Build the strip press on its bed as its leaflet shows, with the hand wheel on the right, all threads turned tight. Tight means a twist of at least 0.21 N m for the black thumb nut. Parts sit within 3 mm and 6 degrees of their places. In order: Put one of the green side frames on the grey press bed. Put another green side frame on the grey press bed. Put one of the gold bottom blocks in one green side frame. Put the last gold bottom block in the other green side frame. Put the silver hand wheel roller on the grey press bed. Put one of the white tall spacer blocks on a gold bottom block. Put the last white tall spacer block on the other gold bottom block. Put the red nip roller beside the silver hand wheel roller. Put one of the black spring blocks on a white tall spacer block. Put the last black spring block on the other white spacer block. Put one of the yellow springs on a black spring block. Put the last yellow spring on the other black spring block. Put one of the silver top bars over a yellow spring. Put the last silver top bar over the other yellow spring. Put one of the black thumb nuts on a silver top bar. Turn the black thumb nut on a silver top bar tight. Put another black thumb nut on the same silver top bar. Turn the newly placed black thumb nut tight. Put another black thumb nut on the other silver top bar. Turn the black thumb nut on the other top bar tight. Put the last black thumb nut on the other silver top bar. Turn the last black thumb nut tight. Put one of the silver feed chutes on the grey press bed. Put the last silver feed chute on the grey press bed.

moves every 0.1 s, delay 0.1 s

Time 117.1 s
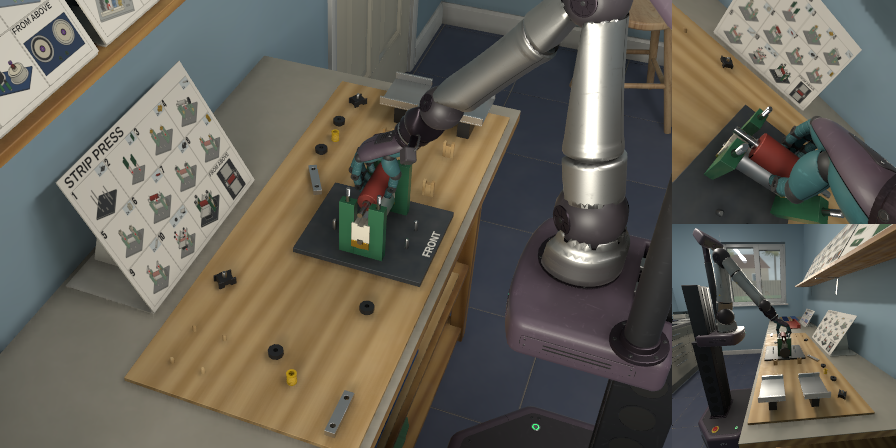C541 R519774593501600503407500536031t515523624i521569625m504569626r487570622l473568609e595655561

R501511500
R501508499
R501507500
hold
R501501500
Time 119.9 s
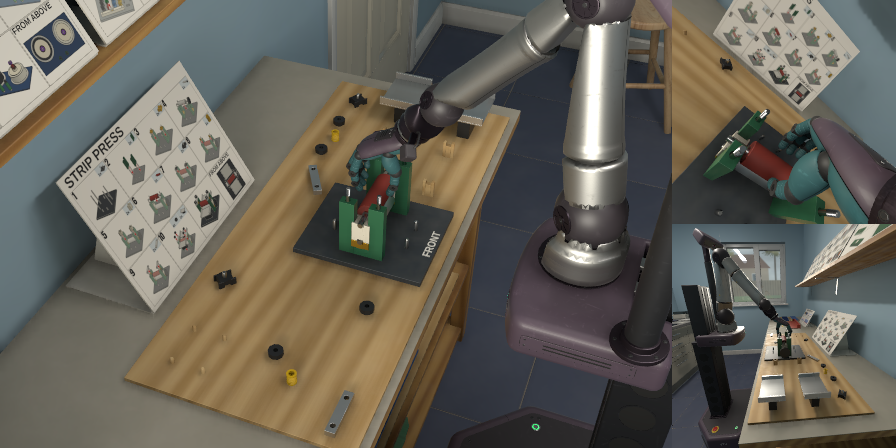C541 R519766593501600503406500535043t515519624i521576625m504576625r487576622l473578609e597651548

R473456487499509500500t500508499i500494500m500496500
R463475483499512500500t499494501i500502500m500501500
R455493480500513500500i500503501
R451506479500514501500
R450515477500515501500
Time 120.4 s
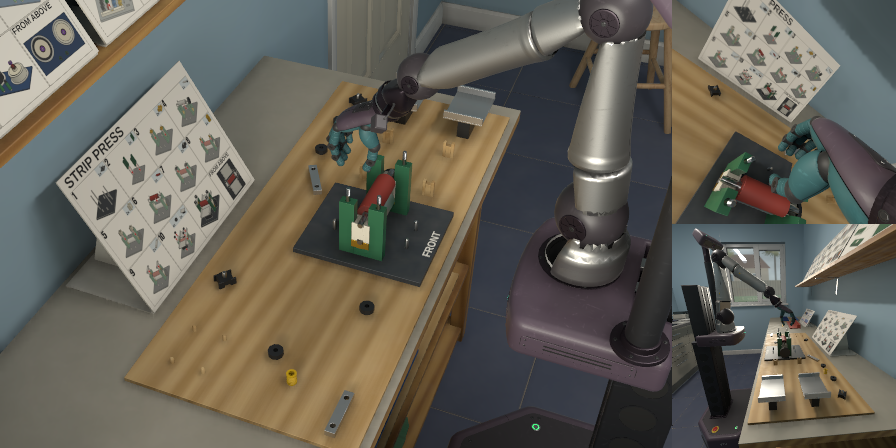C541 R505752587502600502412501548040t515520624i521574625m504575625r487575622l473578609e593651543

R448522476499516501500
R445525474500516501500
R443527474500517501500
R442527473500517501500
R443527473500518502500
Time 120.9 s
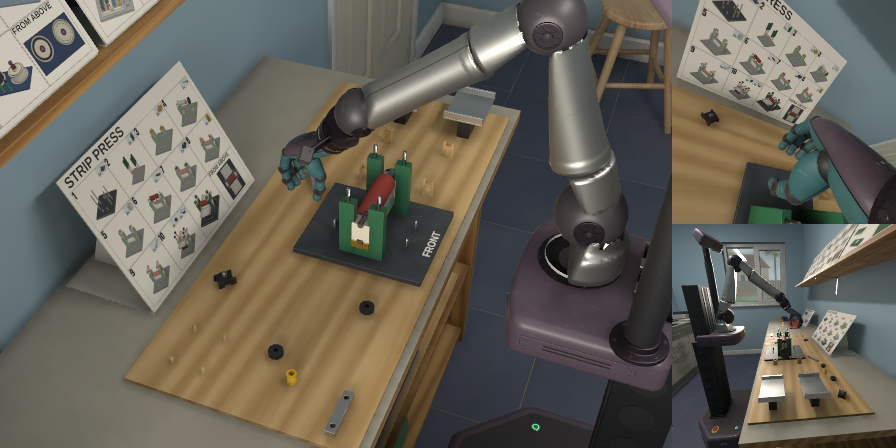C541 R484761577502600501424501565041t515519624i521575626m504575625r487575622l473578609e574656542

R443526473500517502500
R443527473500517502500
R445529474500517501500
R453536477500514501500
R463542482500511501500
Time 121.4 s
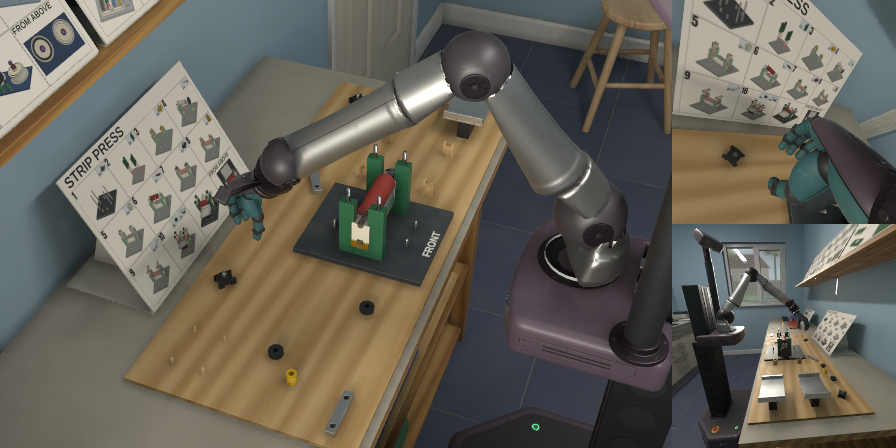C541 R456775565501600500446500584041t515519624i521575626m504575625r487575622l473578609e544674532

R478540490500507501500
R490532496
R498519499
hold
hold
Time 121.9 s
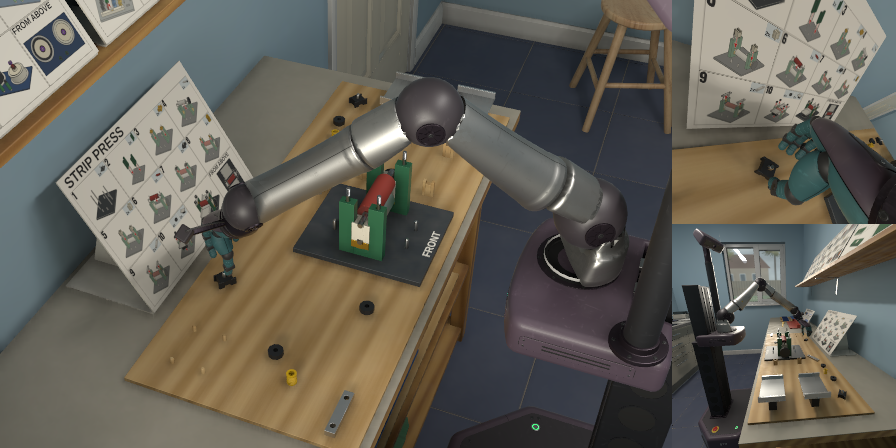C541 R448789561500600500453500588041t515519624i521575626m504575625r487575622l473578609e535685528

hold
R501505501
R501511501499499500500
R501517501
R501519501
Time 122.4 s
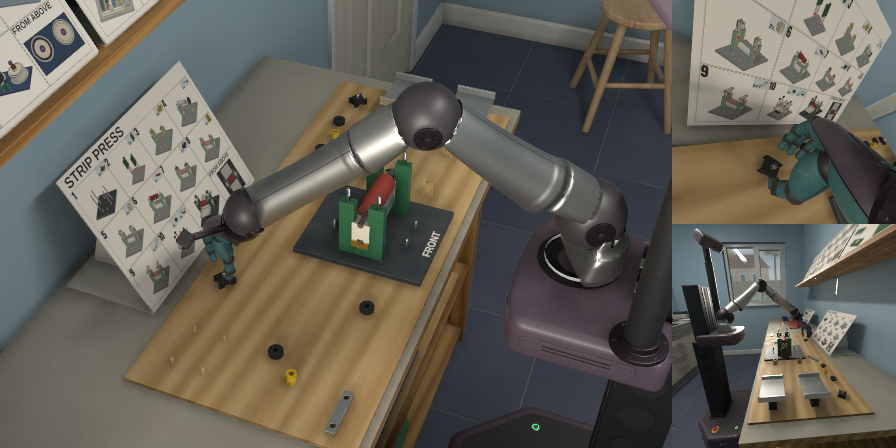C541 R448791561500600500452500588041t515519624i521575626m504575625r487575622l473578609e534685528

R502518501
R501515500
R501509500
hold
hold
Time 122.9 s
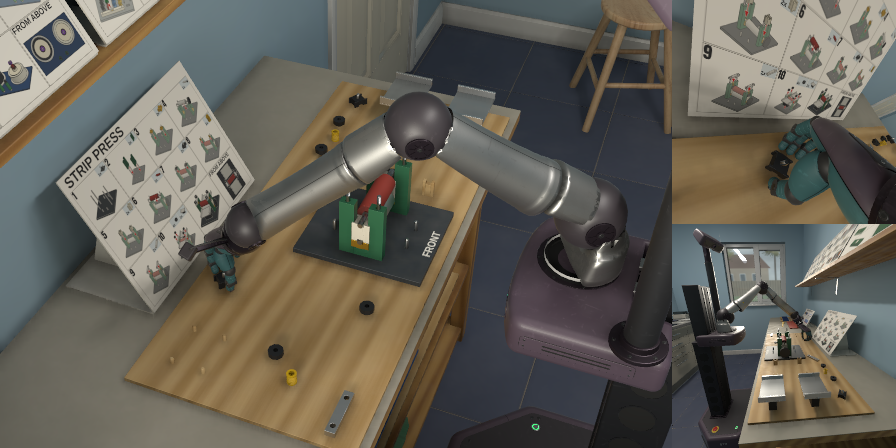C541 R448798561500600500452500588041t515519624i521575626m504575625r487575622l473578609e531689528

Rt500505500i500494500m500495500r500494500l500494500
Rm500489500
Rt500505500i500494500r500494500l500494500
Rt500504500i500494500m500495500r500494500l500495500
Rt500504500m500498500l500495500
Rt500504500
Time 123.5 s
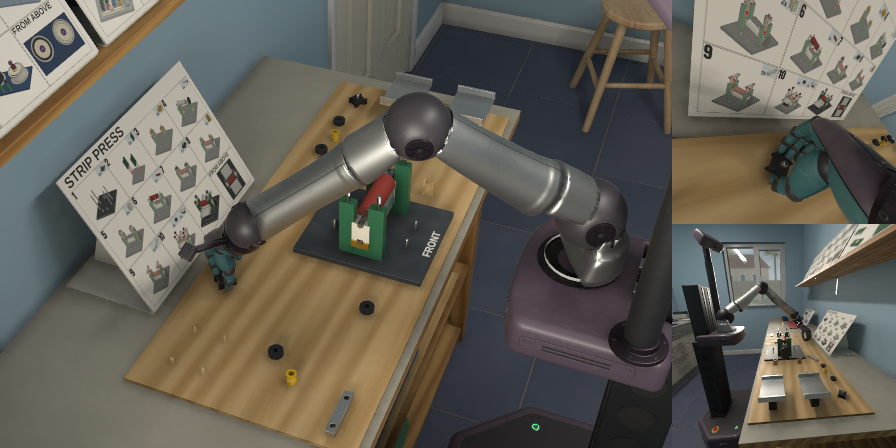C541 R448798561500600500452500588026t515525624i521567626m504565625r487567622l473569609e531689528

Rt501504499i500497499r500494500l500493500
Rt501514496i500492497m500496498
Rt502520494i500488497m500494498
Rt501517495i500490497m500495498
Rt501515496m500494498r500499500l500499500
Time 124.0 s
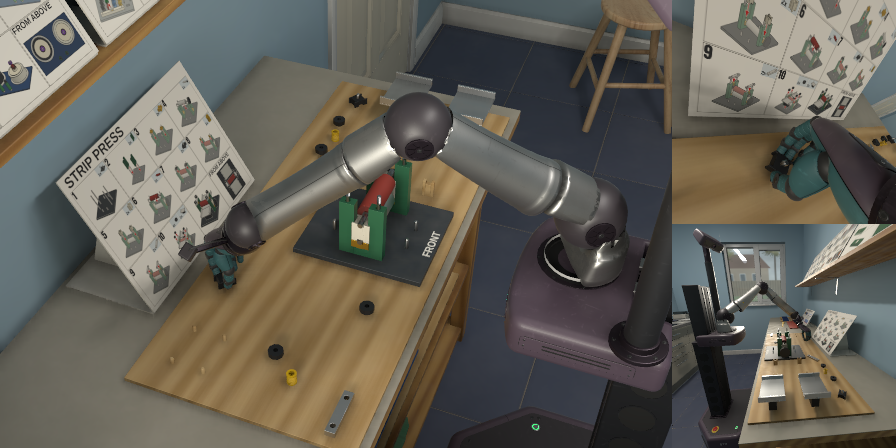C541 R448798561500600500452500588022t515528624i521565625m504565625r487560622l473562609e531689528

Rt501513496
Rt501512497i499491498m500495499
Rt501511497i499493498
R502498501t501510498m500496499
R502489501t501509498i500494498
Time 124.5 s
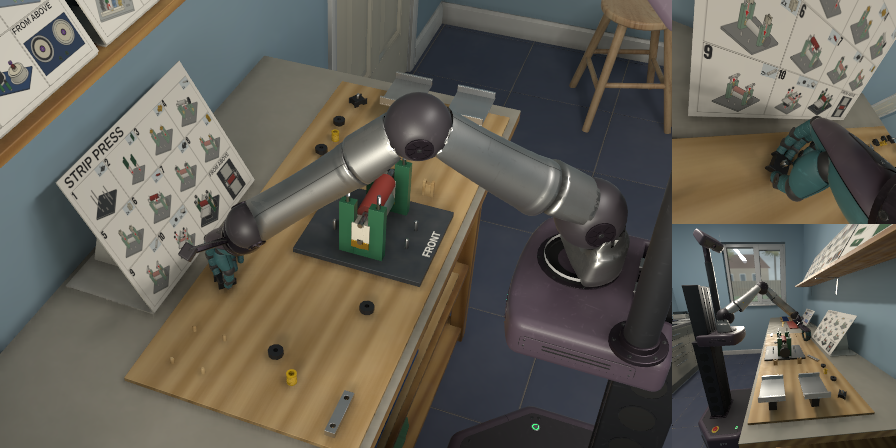C541 R448798561500600500452500588022t515527624i521565626m504564625r487559622l473561609e531689528

R505479502500501500500t501508498
R517468505500506500500i500495499m500497499
R531463508500511500500t501507499
R543461511500516500500
R549461513500518500500
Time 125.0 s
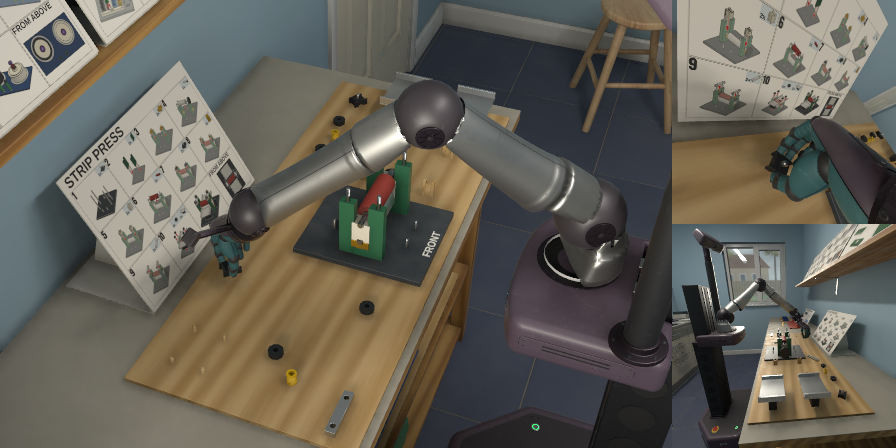C541 R452790562500600500457500590023t515527624i521565626m504564625r487559622l473561609e536683527

R552462515501520500500i500496499
R552462515500520500500t500506499m500498499
R552462514500520499500t500505499i500497499
R552462515500520499500t500504499
R553462514500520499500i500498499
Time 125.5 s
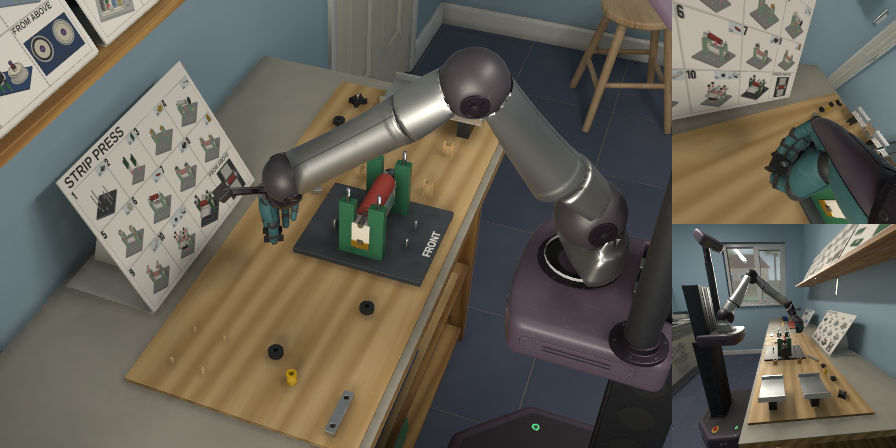C541 R474773568499600500484500599024t515526625i521564626m504564625r487559622l473561609e551669526

R553462515500520499500m500499499
R553461515500520499500t500506499i499497500
R552462515500520499500t501508498i499496499m500498499
R552464514500520499500t501510498i500494499m500497499
R551469514500519499500t501509498
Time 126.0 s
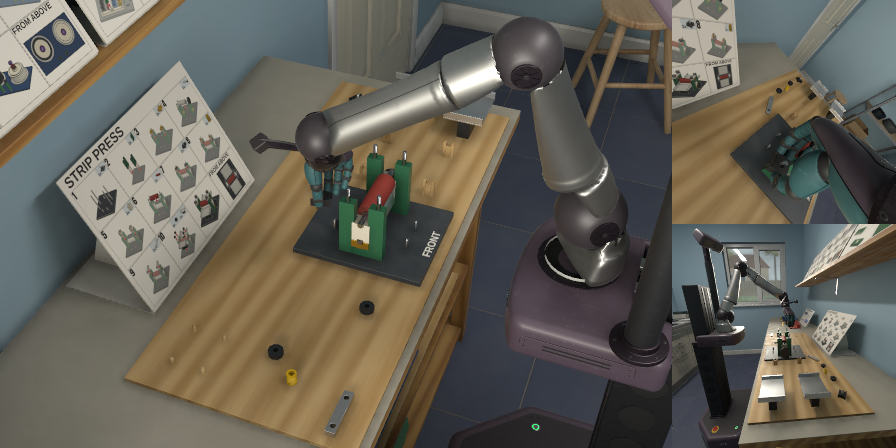C541 R496757574500600500513500599024t515526624i521565626m504565625r487559622l473561609e568658527

R543485512501516499500t501508498
R532505509501512499500i499495498
R519523506500507499500t500507498
R509531503500504500500t500507499i499496499
R503530501t501509498i500495499
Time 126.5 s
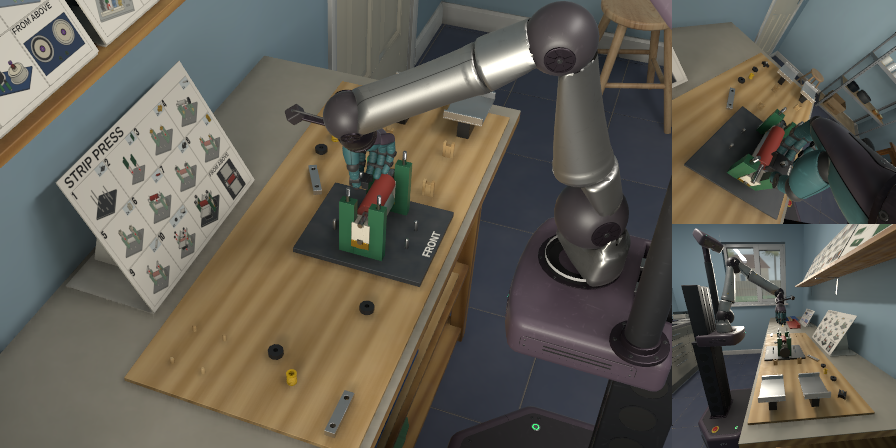C541 R512754578501600500535499594023t515526624i520564625m504564625r487559622l473561609e575655529

R502526500t501512497i500493498m501496499
R502516500t501511497i500493498
Rr500499500l500499500
Rt501510498
R501499501
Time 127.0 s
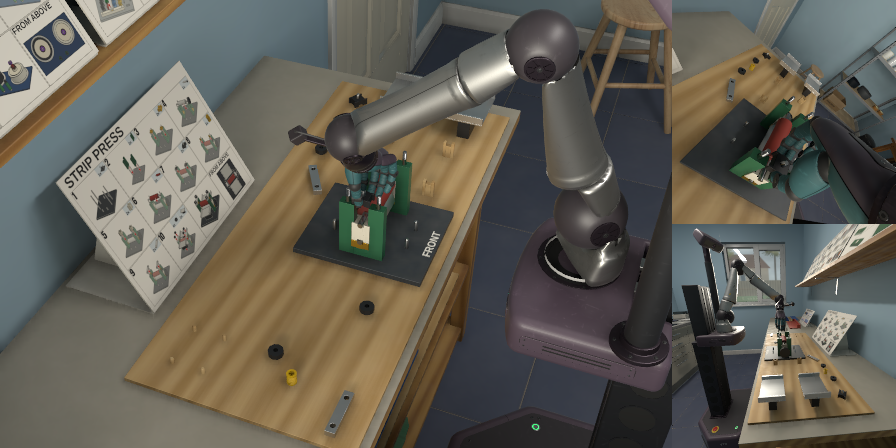C541 R513763578501600501536499593023t515527624i521564625m505564625r487559622l473560609e571657528

hold
Rt500510498i500494499
Rt500509498
R501501501t500508498i500495499
R501503501499499500500t501507499
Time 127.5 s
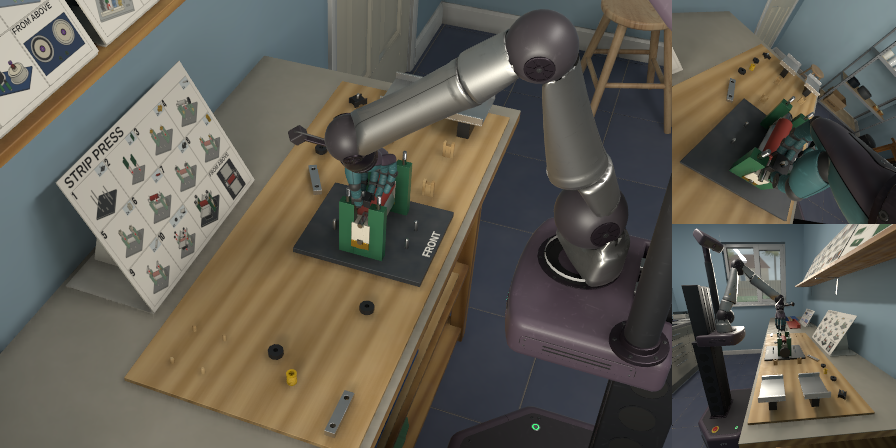C541 R513763578501600501536499593023t515527624i521564626m505564625r487558622l473560609e571657528

R501505502t501506499i500496499m500497499
R502505501
R502505501t500505499i500497499
R501505500
R501504500t500504499
